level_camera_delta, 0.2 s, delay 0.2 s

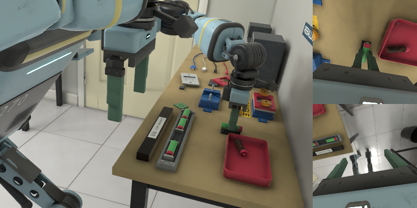R -26 211 463, 0 100 0, -26 0 -97, 110. L 263 415 787, 0 100 1, -26 1 -97, 16. Base. Camera 446, 4 42 90, 100 -9 0

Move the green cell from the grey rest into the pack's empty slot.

R500500500 L500479500500500500484
